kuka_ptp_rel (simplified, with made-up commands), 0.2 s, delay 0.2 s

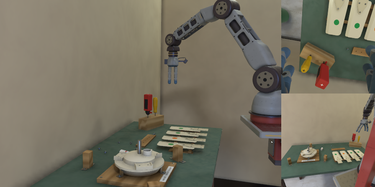R joints 39 29 89 0 62 -129, 704 -376 1118, 0 0 -100, 0 100 0, 126, tips 18 -74 147, 18 74 147, -18 74 147, -18 -74 147. Torso joints 483. Base. Camera 702 1385 1264, 11 -99 -13, -99 -11 0

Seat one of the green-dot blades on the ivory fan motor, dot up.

PTP_REL {A1 0.65, A2 -0.89, A3 1.56, A4 0.00, A5 -0.67, A6 -0.65}
SET_torso({t1 -18.3})
